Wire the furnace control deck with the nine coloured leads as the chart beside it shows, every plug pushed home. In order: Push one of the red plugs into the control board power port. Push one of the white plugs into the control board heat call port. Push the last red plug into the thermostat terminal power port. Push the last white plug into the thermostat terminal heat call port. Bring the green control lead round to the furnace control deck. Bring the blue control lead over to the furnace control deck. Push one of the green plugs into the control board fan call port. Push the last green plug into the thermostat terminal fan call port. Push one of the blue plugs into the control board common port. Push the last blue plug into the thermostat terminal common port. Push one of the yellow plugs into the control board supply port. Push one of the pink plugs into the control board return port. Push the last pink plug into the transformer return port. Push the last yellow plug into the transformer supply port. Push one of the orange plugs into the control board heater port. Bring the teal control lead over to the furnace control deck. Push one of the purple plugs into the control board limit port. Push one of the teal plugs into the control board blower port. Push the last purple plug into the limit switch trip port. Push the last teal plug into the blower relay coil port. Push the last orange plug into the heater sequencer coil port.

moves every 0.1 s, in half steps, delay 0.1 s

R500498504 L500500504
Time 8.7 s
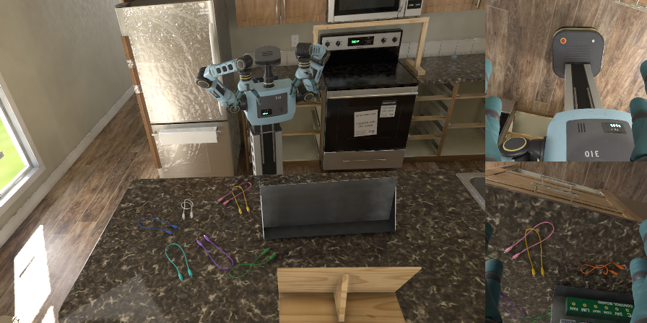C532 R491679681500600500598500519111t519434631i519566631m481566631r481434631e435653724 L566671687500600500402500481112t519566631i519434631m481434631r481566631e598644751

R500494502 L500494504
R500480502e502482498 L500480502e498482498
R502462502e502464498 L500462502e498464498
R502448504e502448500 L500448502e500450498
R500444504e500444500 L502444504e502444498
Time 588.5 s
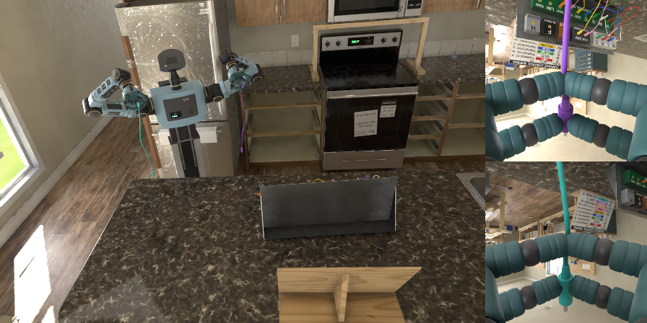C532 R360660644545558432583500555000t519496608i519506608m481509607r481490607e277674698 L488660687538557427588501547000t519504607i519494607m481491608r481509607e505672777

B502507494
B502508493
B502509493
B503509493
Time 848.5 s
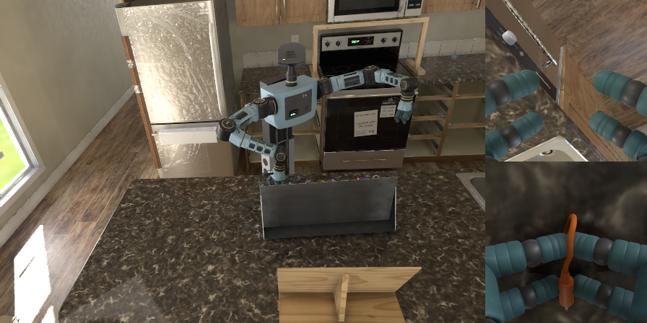C532 R520781622482598492457500590000t519497607i519506609m481510608r481489608e462698648 L701726684499600500563500578035t519526610i519474610m481475610r481526611e675680756

R489444495502502496500
R479424490503512492500
R471412487505528489500
R464406482503552488500
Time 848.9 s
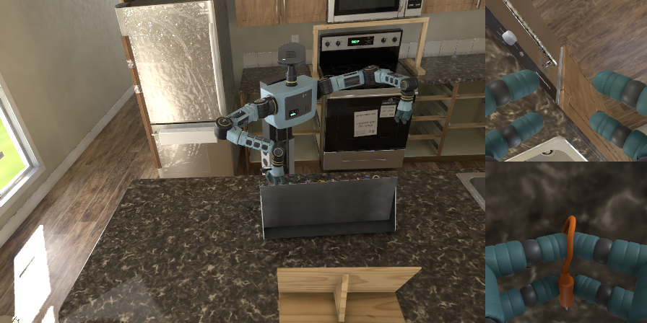C532 R518772620485599493460500592000t519497607i519506609m481510608r481489608e458697651 L701726684499600500563500578035t519526610i519474610m481475610r481526611e675680756

R460406478503574488500
R459408476503592488500
R463406476501604488500
R471402475501612488500
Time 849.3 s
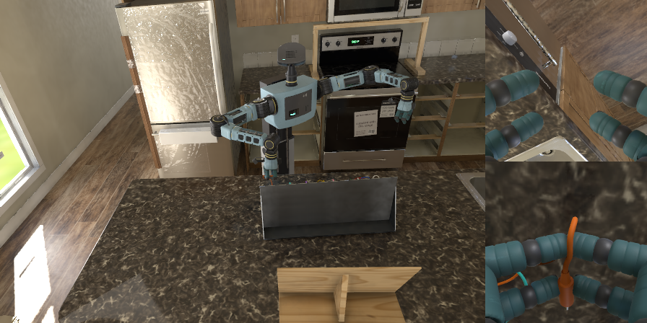C532 R512757617491600499499501600000t519497607i519506609m481510608r481489608e453696658 L701726684499600500563500578035t519526610i519474610m481475610r481526611e675680756

R481394476501614488500
R497382474503614488500
R511374471505614487500
R524386459503612490500
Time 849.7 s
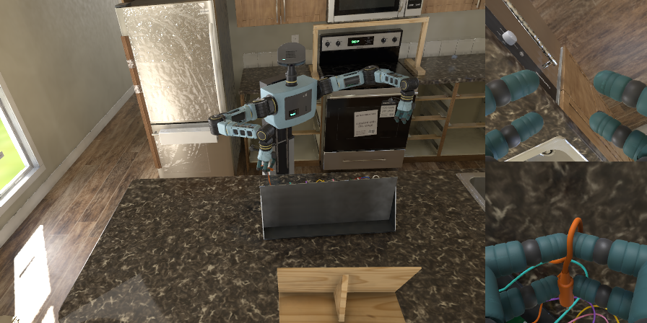C532 R510740613499600503558498582000t519497607i519506609m481510608r481489608e451696660 L701726684500600500563500578035t519526610i519474610m481475610r481526611e675680756

R529410447501610490500e534468458 Le498500498
R529454427493604495500e538468458
R522494405488596499500
R515530390486580505500
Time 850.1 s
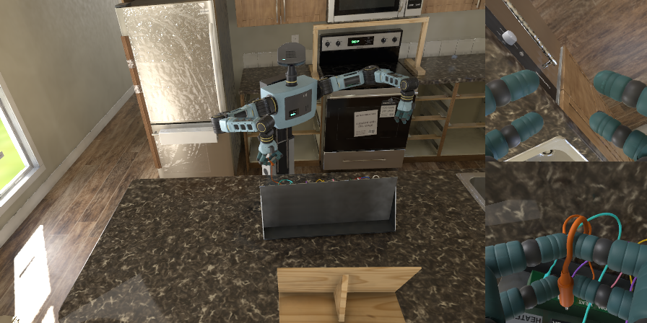C532 R514727603505600501593495535000t519497607i519506609m481510608r481489608e456691654 L701726684500600500563500578035t519526610i519474610m481475610r481526611e675680756

R508548381487562507500
R504550387488540505500
R502542403492522503500
R501530430494510503500
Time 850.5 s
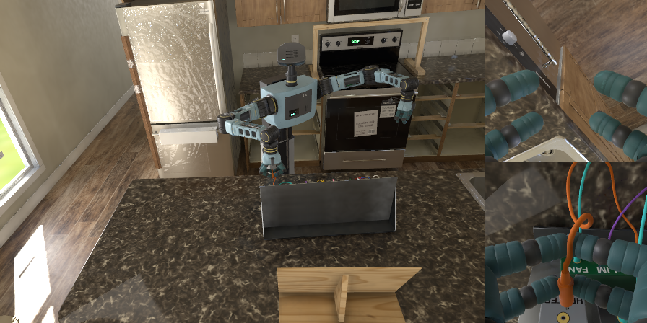C532 R516734585501600495600499503000t519497607i519506609m481510608r481489608e464688646 L701726684500600500563500578035t519526610i519474610m481475610r481526611e675680756

R499518456
R500510478
hold
hold
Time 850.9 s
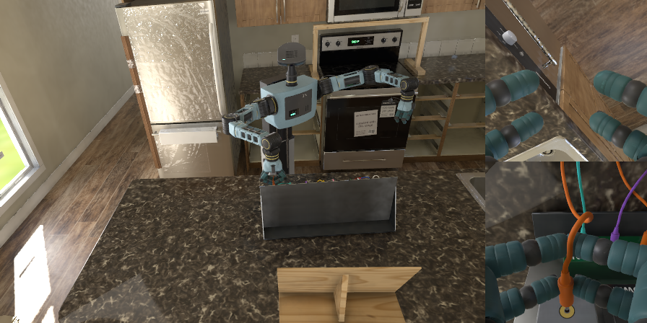C532 R516737577500600494600500501000t519497607i519506609m481510608r481489608e470687642 L701726684500600500563500578035t519526610i519474610m481475610r481526611e675680756

hold
R500500500498500500500
hold
R498498502
hold
R498498502
R499504494502502500500
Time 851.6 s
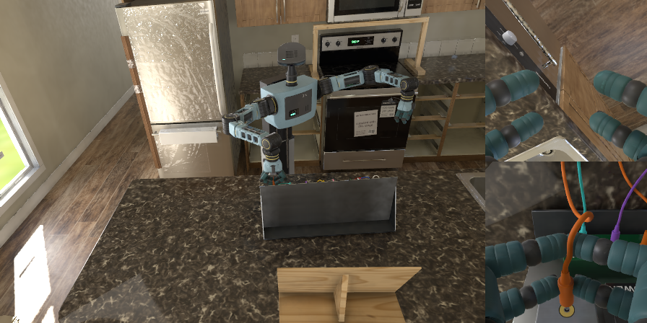C532 R516737577500600493600500501000t519497607i519506609m481510608r481489608e470688642 L701726684500600500563500578035t519526610i519474610m481475610r481526611e675680756

R501508486502504500500
R500510484502506500500
R500510484
R501508486
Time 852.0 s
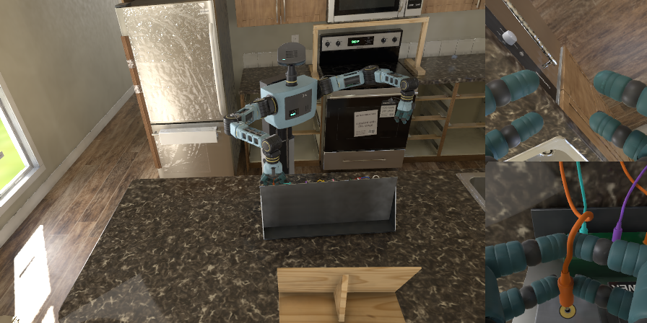C532 R516739574500600494600500498000t519497607i519506609m481510608r481489608e471688641 L701726684500600500563500578035t519526610i519474610m481475610r481526611e675680756

R499506486500500500500
R499502488
R499500488
R499498486
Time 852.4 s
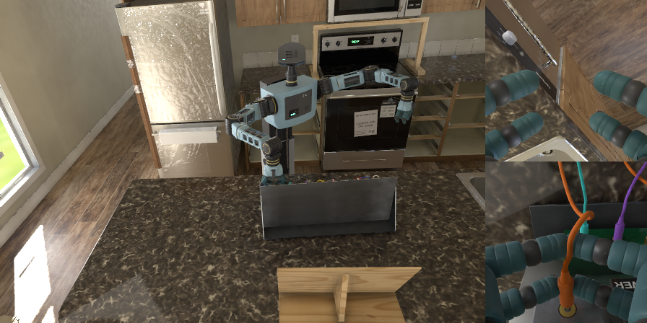C532 R516740572500600494600500498000t519497607i519506609m481510608r481489608e474688640 L701726684500600500563500578035t519526610i519474610m481475610r481526611e675680756

R498498484e519488492
R500498482e521492490
R498500480e521494490
R498498480
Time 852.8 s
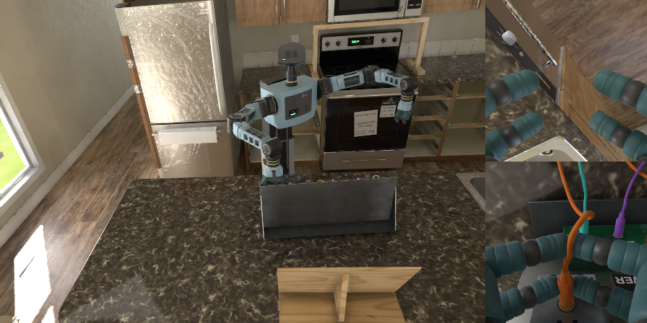C532 R516739570500600494600500498000t519497607i519506609m481510608r481489608e476687639 L701726684499600500563501578035t519526610i519474610m481475610r481526611e675680756

R498500478
R498500478
hold
R497500488
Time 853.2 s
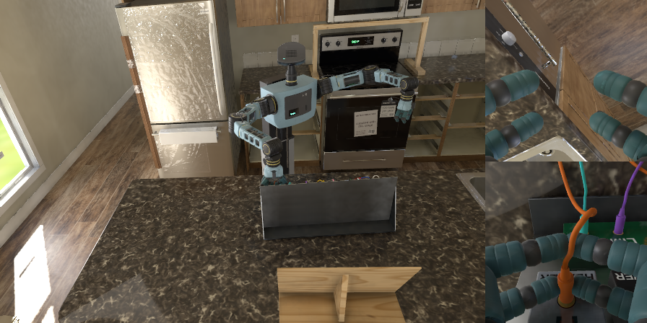C532 R516739569500600494600500498000t519497607i519506609m481510608r481489608e478687638 L701726685499600500563501578035t519526610i519474610m481475610r481526611e675680755

R498500496
R498500500
R498500502
R498500502
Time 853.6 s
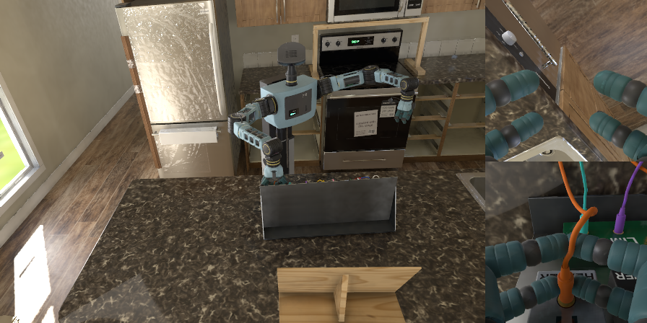C532 R516739569500600493600500498000t519497607i519506609m481510608r481489608e477687638 L701726684499600500563501578035t519526610i519474610m481475610r481526611e675680755

hold
Rr500519483
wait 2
R497500492
R498498484
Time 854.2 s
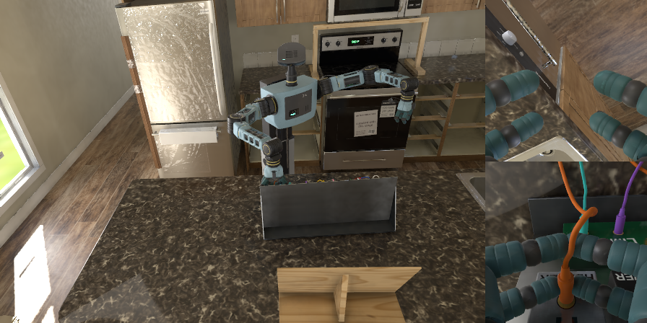C532 R516739569500600494600500498000t519497607i519506609m481510608r481489608e476687638 L701726684499600500563500578035t519526610i519474610m481475610r481526611e675680756

R498498480
R498500476
hold
R498502480
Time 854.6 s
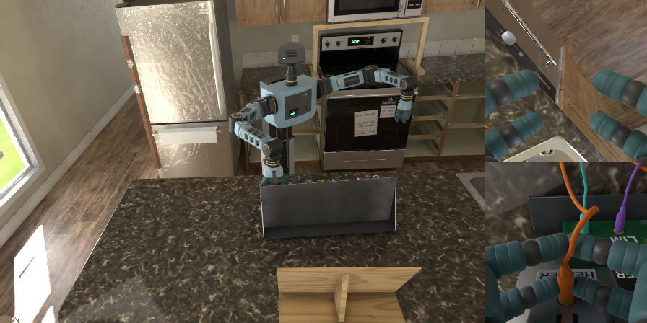C532 R516739569500600494600500498000t519497607i519506609m481510608r481489608e478687638 L701726685499600499563501578035t519526610i519474610m481475610r481526611e675680755

R497502488
R498502496
R498502500
R498500504
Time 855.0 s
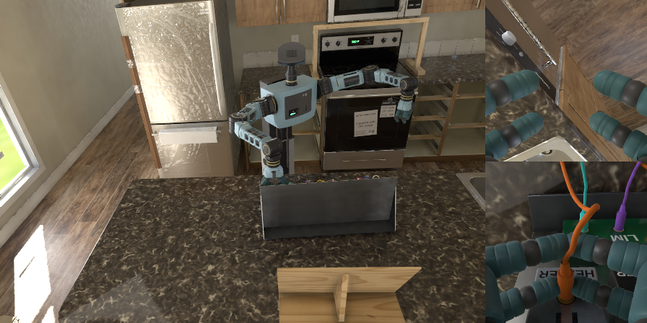C532 R516739568500600493600500498000t519497607i519506609m481510608r481489608e478687638 L701726685499600500563501578035t519526610i519474610m481475610r481526611e675680755

R496500504
hold
hold
R498500502
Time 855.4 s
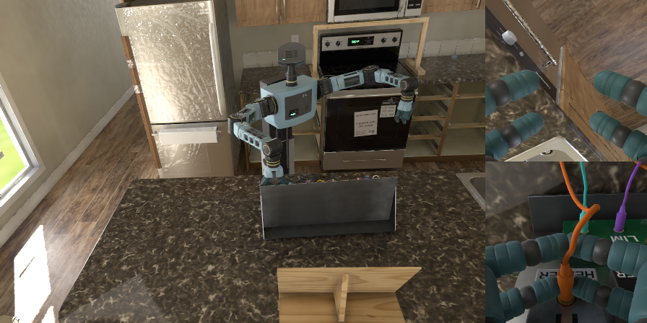C532 R516739568500600493600500498000t519497607i519506609m481510608r481489608e477687638 L701726684499600500563500578035t519526610i519474610m481475610r481526611e675680755

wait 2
R497500494
R499500488
R498500484
R498500480
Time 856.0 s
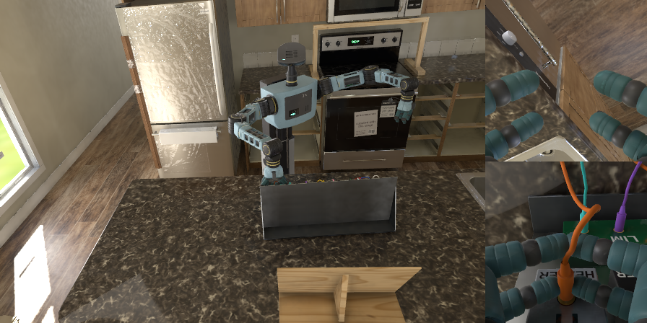C532 R516739568500600494600500498000t519497607i519506609m481510608r481489608e477687638 L701726684499600500563500578035t519526610i519474610m481475610r481526611e675680756

hold
hold
R497502488
R497502494
